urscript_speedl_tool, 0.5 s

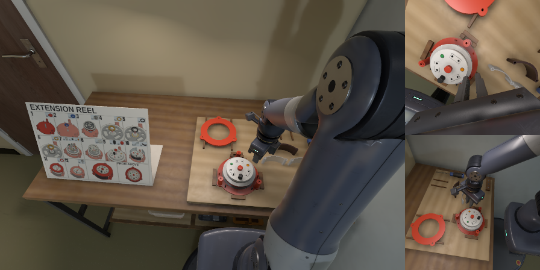R 198 595 373, -1 100 0, 66 0 75, 16. Base. Camera 1511, 0 78 62, 100 0 0

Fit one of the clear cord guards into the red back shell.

speedl(in_tool([-0.067, 0.148, 0.009, 0.00, 0.00, -1.05]), a=5)
rq_move(218)
set_base([0.000, 0.000, 0.000])
